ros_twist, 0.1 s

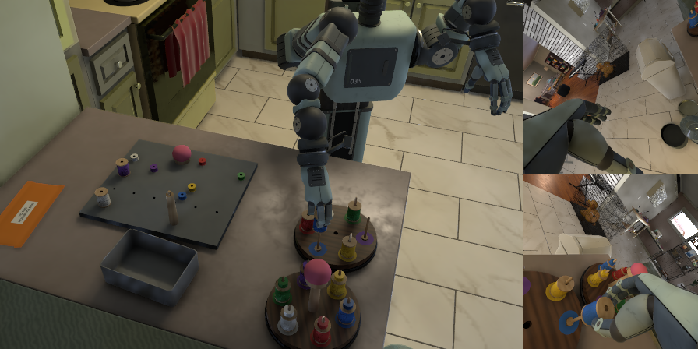R 645 -236 136, 1 3 -100, 100 0 1, 25, tips 13 20 104, 20 58 105, 5 57 105, -8 36 47. L 447 168 280, 0 0 -100, -96 -29 0, 81, tips 13 10 103, 18 -89 104, 3 -89 105, -11 -90 102. Base. Camera 1383 -436 910, -75 7 -66, 9 100 0

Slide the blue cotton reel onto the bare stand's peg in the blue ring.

right_twist: {linear: {x: -0.005, y: 0.003, z: -0.107}, angular: {x: 0.00, y: 0.00, z: 0.00}}
right_gripper: {position: 0.010}
right_thumb: {thumb_x: 0.000, thumb_y: 0.000, thumb_z: 0.000}
right_index: {index_x: 0.000, index_y: 0.000, index_z: 0.000}
right_middle: {middle_x: 0.000, middle_y: 0.000, middle_z: 0.000}
right_ring: {ring_x: 0.000, ring_y: 0.000, ring_z: 0.000}
left_twist: {linear: {x: -0.004, y: 0.004, z: 0.001}, angular: {x: 0.00, y: 0.00, z: 0.00}}
left_gripper: {position: 0.081}
left_thumb: {thumb_x: 0.000, thumb_y: 0.000, thumb_z: 0.000}
left_index: {index_x: 0.000, index_y: 0.000, index_z: 0.000}
left_middle: {middle_x: 0.000, middle_y: 0.000, middle_z: 0.000}
left_ring: {ring_x: 0.000, ring_y: 0.000, ring_z: 0.000}
cmd_vel: {linear: {x: 0.000, y: 0.000}, angular: {z: 0.00}}
